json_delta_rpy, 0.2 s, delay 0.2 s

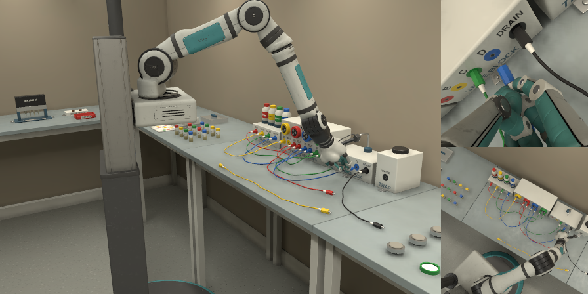R 707 -134 55, 61 17 -77, -77 -6 -63, 19, tips 0 30 94, 9 -3 148, -4 -9 131, 7 -12 112, -10 -3 149. Base. Camera -125 -1477 578, 25 93 -27, 96 -27 -3

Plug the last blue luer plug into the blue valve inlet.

{"arm": {"grip": 0.15}}
